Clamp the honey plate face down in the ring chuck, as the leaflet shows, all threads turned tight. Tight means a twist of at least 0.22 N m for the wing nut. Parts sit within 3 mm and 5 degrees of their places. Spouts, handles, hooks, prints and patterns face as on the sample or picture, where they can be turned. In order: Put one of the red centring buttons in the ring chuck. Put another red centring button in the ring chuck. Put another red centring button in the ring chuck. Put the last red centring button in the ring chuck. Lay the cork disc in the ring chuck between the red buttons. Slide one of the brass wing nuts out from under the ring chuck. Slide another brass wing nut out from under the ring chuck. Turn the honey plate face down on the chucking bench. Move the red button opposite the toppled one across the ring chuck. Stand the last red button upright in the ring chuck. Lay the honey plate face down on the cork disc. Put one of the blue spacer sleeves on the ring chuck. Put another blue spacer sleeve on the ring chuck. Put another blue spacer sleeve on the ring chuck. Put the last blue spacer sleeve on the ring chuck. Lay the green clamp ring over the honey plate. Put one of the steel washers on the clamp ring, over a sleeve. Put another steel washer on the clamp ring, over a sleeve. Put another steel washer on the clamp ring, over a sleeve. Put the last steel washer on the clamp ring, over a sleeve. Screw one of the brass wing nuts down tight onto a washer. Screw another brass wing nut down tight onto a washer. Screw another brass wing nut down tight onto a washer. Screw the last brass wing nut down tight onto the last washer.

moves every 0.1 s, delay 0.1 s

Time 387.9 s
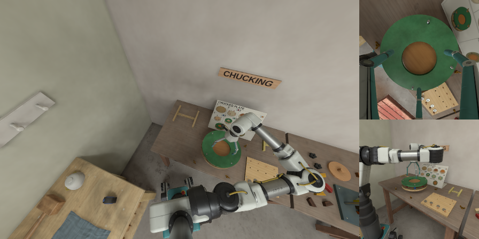C558 R580711328500600500599500511153t500417700i572542700m429541700e640652265 E490558

Rt500511500i491494500m510494500
Rt500511500i490495500m510494500
Rt500511500i490495500m510494500
Rt500511500i490495500m510494500 B499499497
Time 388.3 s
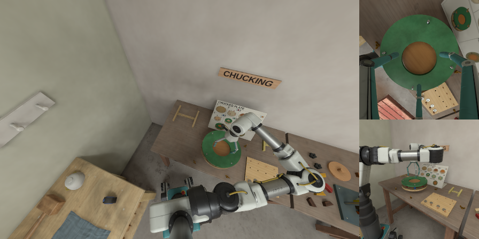C558 R580711328500600500599500511124t500432700i560534700m442534700e640652265 E490558

Rt500511500i490494500m510494500 B497496486
R499498498t500511500i490494500m510494500 B493492470
R501498497501501500500t500511500i490494500m510494500 B489487454
Rt500511500i490494500m511494496 B485483442
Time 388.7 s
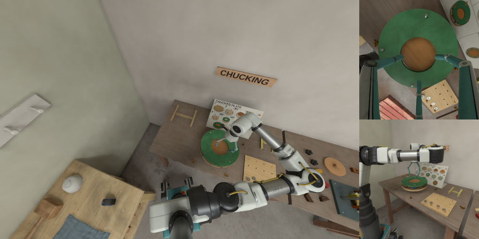C558 R581711328500600500599500511095t500446700i547527700m454526700e642652264 E490558

Rt500512490i490494492m511494486 B482481433
Rt500512480i490494482m510494477 B481480428
Rt500512470i490494472m510495473 B482481428
Rt500511478i491495476m508496482 B483483433
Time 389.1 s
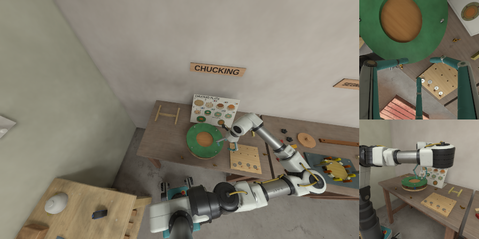C558 R581711328500600500600500510061t500462690i533519692m470517686e641651264 E490558

Rt500504488i497498487m502499491 B485485443
Rt500503497i497498495m501499498 B488488456
Rt500500499i499499498m502499499 B493493471
Rt500505497i494497496m507496497
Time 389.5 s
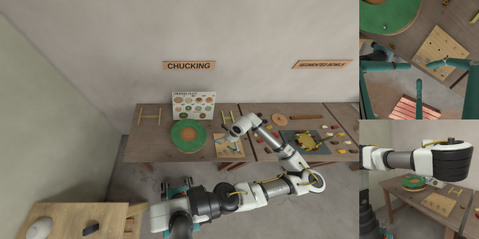C558 R579711328500600501600500510045t500471668i525514669m476514668e639652265 E490558

Rt500501500i499500500m501500500
Rt500505498i494497498m505497498
Rt500499502i502501502m497502502
Rt500499501
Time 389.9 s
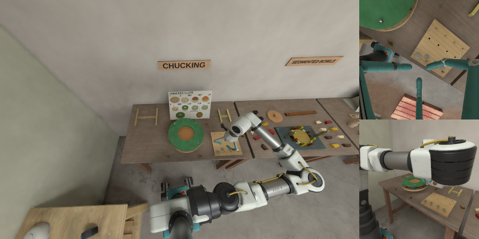C558 R579711328500600501600500510037t500474667i521513667m480512667e640652265 E490558

hold
Rm498501500
hold
R499499499
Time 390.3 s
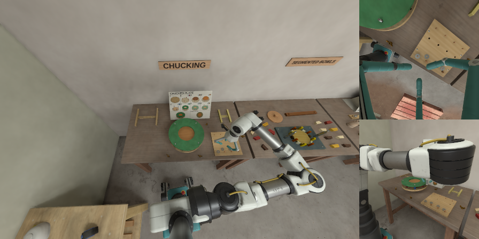C558 R580711328500600501600500510040t500474668i523513668m478513668e640652264 E490558

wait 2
R499502498500503500500
R499509497500507500500
R499526496500513500500
R499544496500518500500
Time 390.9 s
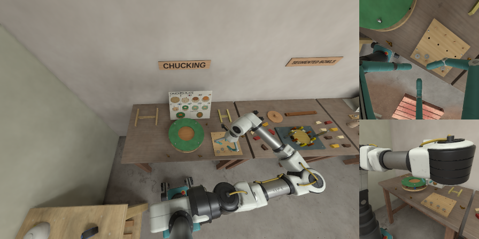C558 R580712328500600500600500507040t500474668i523513668m477514667e641651264 E490558

R499556495500520500500
R499559495500521500500
R499551495500518500500
R499539496500513500500
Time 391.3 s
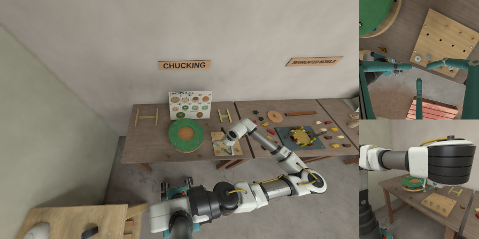C558 R580727327500600500599500487040t500474668i523513668m477514667e641652263 E490558

R499523497501508500500
hold
hold
hold
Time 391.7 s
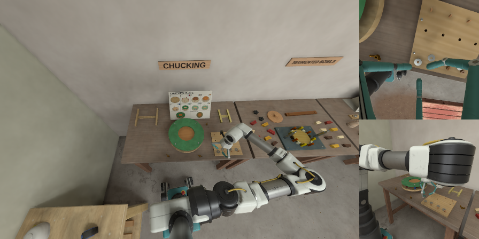C558 R580738326500600500597500475040t500474668i523513668m477514667e641652263 E490558

R499499499
hold
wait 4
R498506499
R497514499499500500500
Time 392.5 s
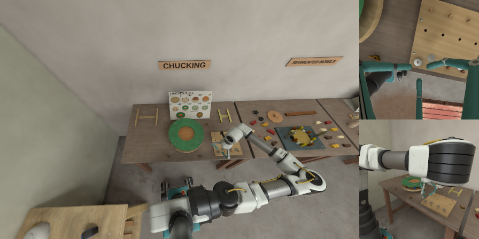C558 R580738326500600500597500475040t500474668i523513668m477514667e641652263 E490558

R496522499
R496527499
R497527499
R498526498
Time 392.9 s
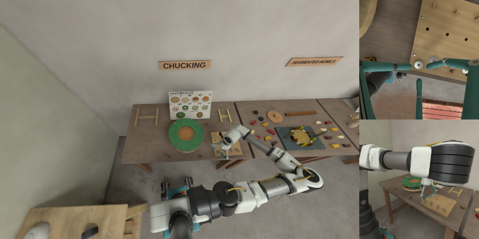C558 R579745326500600499597500475040t500474668i523513668m477514667e640653265 E490558

R499523498
R499519499
R499513499
R499506499
